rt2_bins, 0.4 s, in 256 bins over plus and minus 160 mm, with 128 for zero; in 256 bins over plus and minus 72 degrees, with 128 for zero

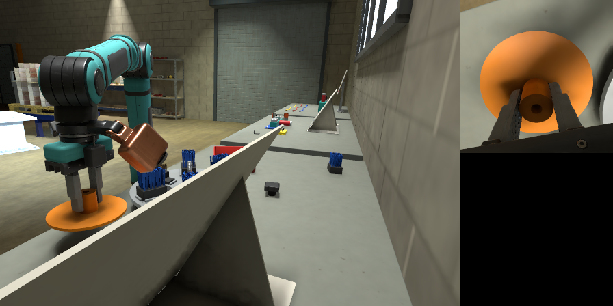R 268 -589 92, 0 0 -100, 18 98 0, 34. Camera 642 -1021 331, -20 94 -26, 98 22 2

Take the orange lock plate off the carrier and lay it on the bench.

0 128 127 92 128 128 128 205
